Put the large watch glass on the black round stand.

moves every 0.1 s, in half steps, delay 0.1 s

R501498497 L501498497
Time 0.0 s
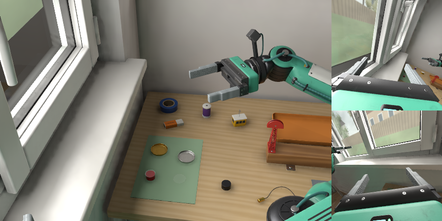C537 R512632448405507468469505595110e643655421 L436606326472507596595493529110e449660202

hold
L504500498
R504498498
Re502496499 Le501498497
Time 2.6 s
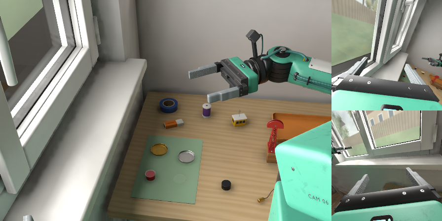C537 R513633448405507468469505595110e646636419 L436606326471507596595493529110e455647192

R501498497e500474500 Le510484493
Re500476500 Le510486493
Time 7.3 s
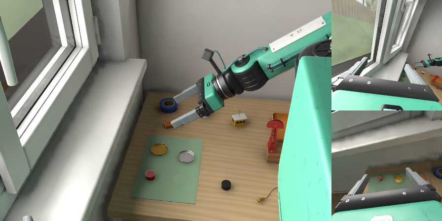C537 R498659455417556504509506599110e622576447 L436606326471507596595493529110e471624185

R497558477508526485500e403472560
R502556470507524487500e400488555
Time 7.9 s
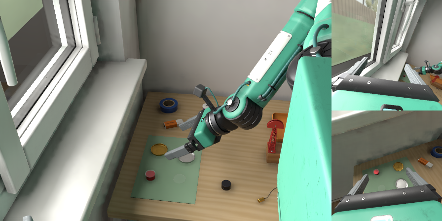C537 R499677445428564527534499594110e594572463 L436606326471507596595493529110e471624185

R523528458501518502500e439536521
R525522462501516502500e446538513
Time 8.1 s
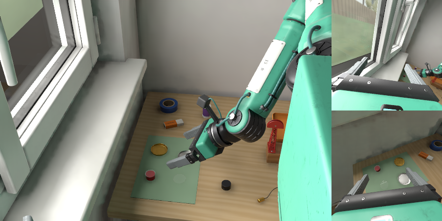C537 R501681441430564532541498591110e586575466 L436606326471507596595493529110e471624185

R522516465499514503500e456536510
R521512471499512503500e465532507
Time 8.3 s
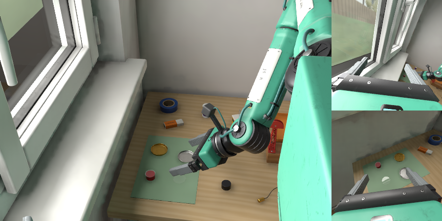C537 R503683437431563536546499589110e581579468 L436606326471507596595493529110e471624185

R519508476499510503500e473528505
R514504484501508502500e480518504
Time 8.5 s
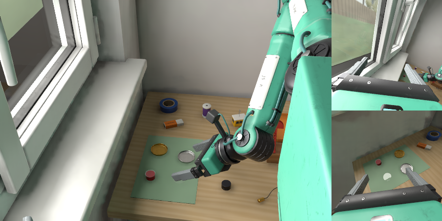C537 R505684434432562539549500587110e577583469 L436606326471507596595493529110e471624185

R508502489500504500500
hold
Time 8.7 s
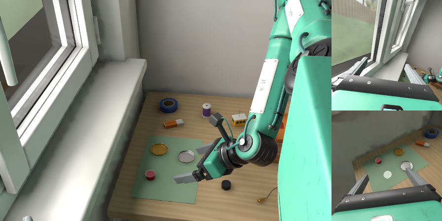C537 R507685433433562541551500586110e575585469 L436606326471507596595493529110e471624185

hold
R502498499
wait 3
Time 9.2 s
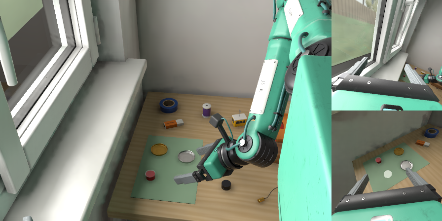C537 R507685432433562540552500586110e574585469 L436606326471507596595493529110e471624185

R504498498
R503496496
R503496496
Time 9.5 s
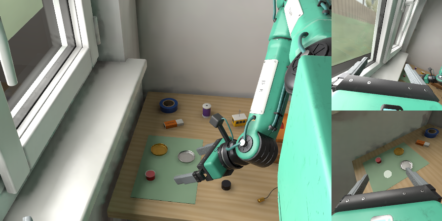C537 R507685432433562540552500586110e574585469 L436606326471507596595493529110e471624185

hold
hold
R482524509500500500460
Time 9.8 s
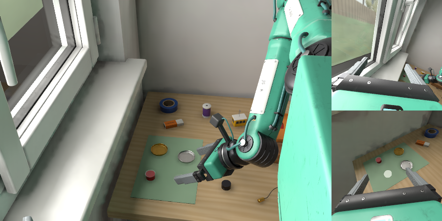C537 R507685432433562540552500586110e574585469 L436606326471507596595493529110e471624185

R465548519500500500460
R464556517500500500460
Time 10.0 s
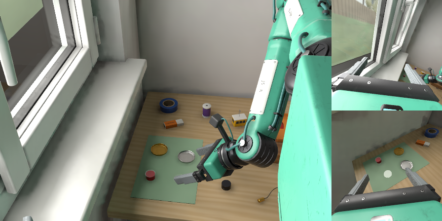C537 R506686433433562541552500586098e573586469 L436606326471507596595493529110e471624185

R479550511500500500470
R491530505
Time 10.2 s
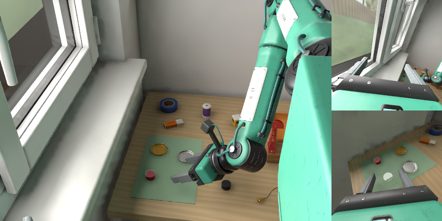C537 R501693435433562540552500586058e568591470 L436606326471507596595493529110e471624185

hold
hold
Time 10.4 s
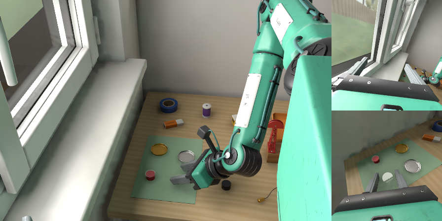C537 R500697436433562540552500586046e566594470 L436606326471507596595493529110e471624185

R501498497
hold
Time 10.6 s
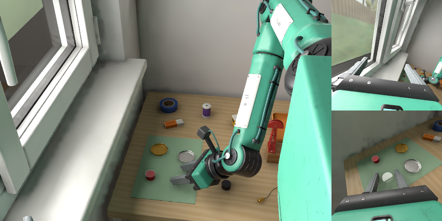C537 R500697436433562540552500586046e566594470 L436606326471507596595493529110e471624185

hold
R502498499
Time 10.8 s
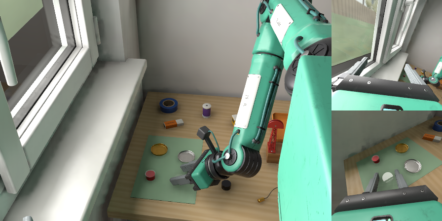C537 R500697436433562540552500586046e565594470 L436606326471507596595493529110e471624185

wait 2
R502502499
R500506500
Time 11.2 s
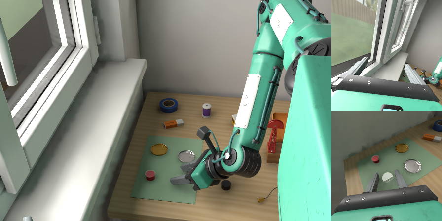C537 R500697436433562540552500586046e566594470 L436606326471507596595493529110e471624185

R498508501
R498506501
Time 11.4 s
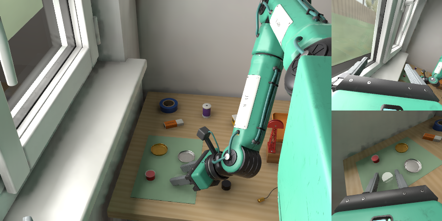C537 R500698436433562540552500586046e565594470 L436606326471507596595493529110e471624185

R502498499
hold
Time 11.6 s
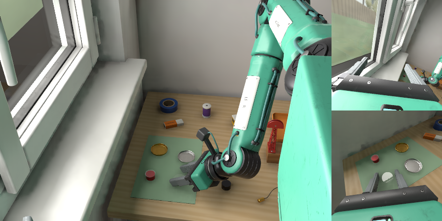C537 R500698436433562541552500586046e565595470 L436606326471507596595493529110e471624185

hold
hold
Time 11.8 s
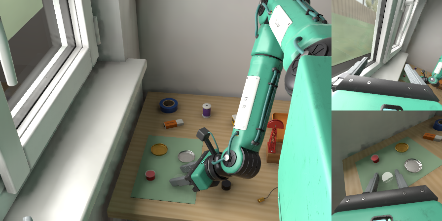C537 R500698436433562540552500586046e565595470 L436606326471507596595493529110e471624185

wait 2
R502498499500500500497
hold
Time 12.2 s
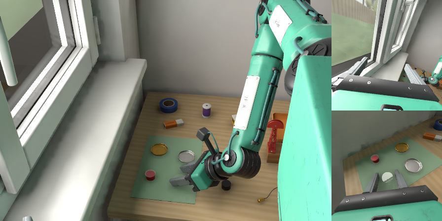C537 R500698436433562540552500586046e565595470 L436606326471507596595493529110e471624185

R502498499500500500497
hold
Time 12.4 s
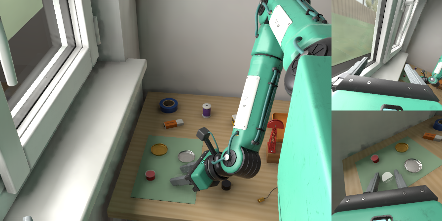C537 R500698436433562540552500586040e565594470 L436606326471507596595493529110e471624185

R502498499501500502497
hold
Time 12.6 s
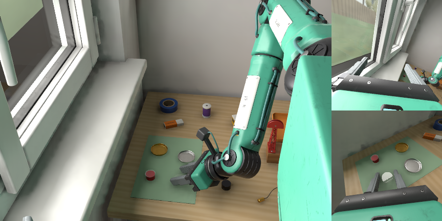C537 R500698436433562540552500586037e565594470 L436606326471507596595493529110e471624185

R501500497500500500497
hold
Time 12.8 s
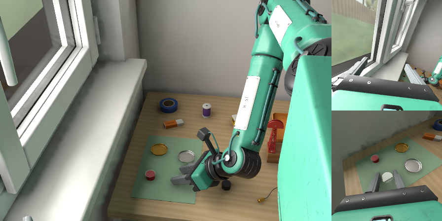C537 R500698436433562541552500586034e565595470 L436606326471507596595493529110e471624185

R501498497500500500497
hold
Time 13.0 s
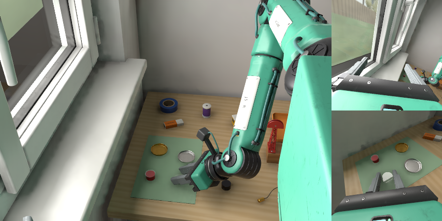C537 R500698436433562541552500586033e565595470 L436606326471507596595493529110e471624185

R502498499
hold
R502498499500500500497
hold
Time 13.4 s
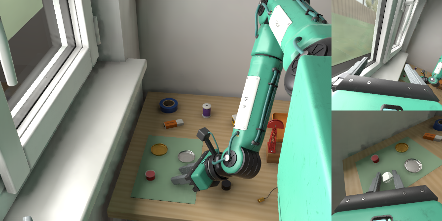C537 R500698436433562540552500586033e565595470 L436606326471507596595493529110e471624185

hold
R504486498
R510470497
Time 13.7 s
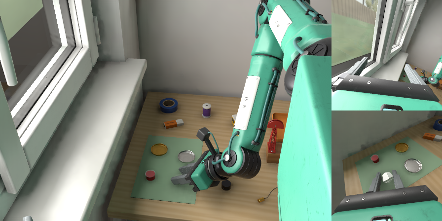C537 R500698436433562540552500586033e565595470 L436606326471507596595493529110e471624185

R528460492
R551458489
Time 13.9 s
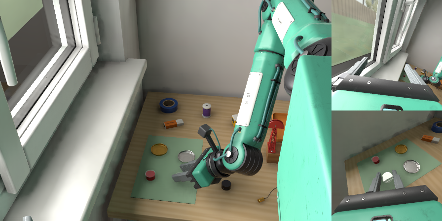C537 R501695436433562540552500586033e567593470 L436606326471507596595493529110e471624185

R569468484
R577482484
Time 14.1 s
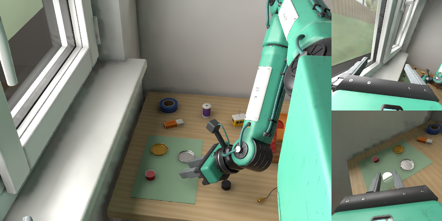C537 R507690435433562541552500586033e571589470 L436606326471507596595493529110e471624185

R577494484
R573498484
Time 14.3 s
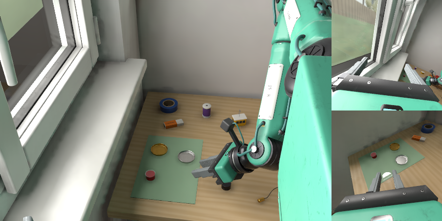C537 R515689433433562540552500586033e574586469 L436606326471507596595493529110e471624185

R557500488
R538500491
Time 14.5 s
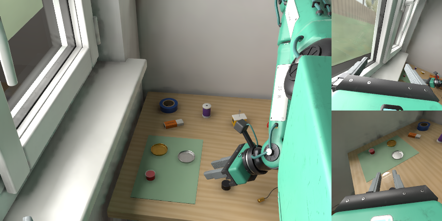C537 R523689431433562540552500586033e575585469 L436606326471507596595493529110e471624185

R519500497
R508500498
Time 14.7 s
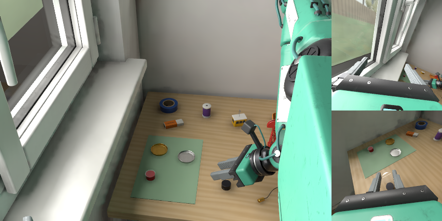C537 R525689431433562540552500586033e575585469 L436606326471507596595493529110e471624185

R504500498
hold
